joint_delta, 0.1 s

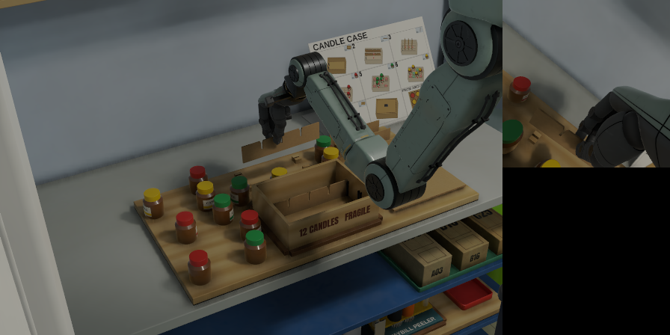R joints 14 21 95 0 -79 -1, 698 -135 996, 1 -1 -100, 97 -23 1, 0, tips 20 47 148, 30 64 150, 8 64 149, -13 50 70. Torso joints 754. Base. Camera -394 895 1860, 64 -55 -54, -68 -74 -5

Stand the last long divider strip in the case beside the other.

R503426613517450475501t502514495i498492497m499492496r500501499 B500500500
